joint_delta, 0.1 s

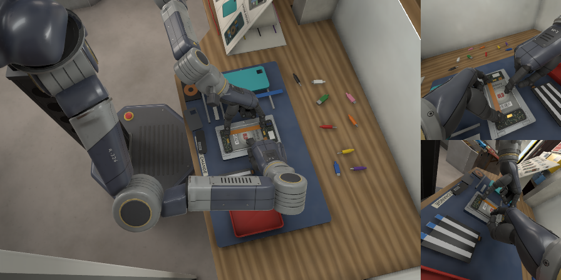R joints 60 53 -73 62 92 -93 -99, 450 -294 28, -1 9 -100, -12 99 9, 0, tips 33 78 95, 29 110 121, 5 40 64, -10 38 58, -22 37 54. L joints -15 33 -62 81 -9 -71 100, 426 -192 39, 8 -46 -88, -99 -17 0, 59, tips 16 5 124, 15 -93 126, 6 -45 62, -10 -43 56, -22 -41 51. Torso joints 647. Base. Camera 342 -577 920, -2 37 -93, 100 -5 -4

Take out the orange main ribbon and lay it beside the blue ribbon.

R502497491508482511504500t500500501i499489503m500500501r500500500l500499501 L501505505501508497494484t500479502i501514501m500500500r499500501l500500500 B500500500
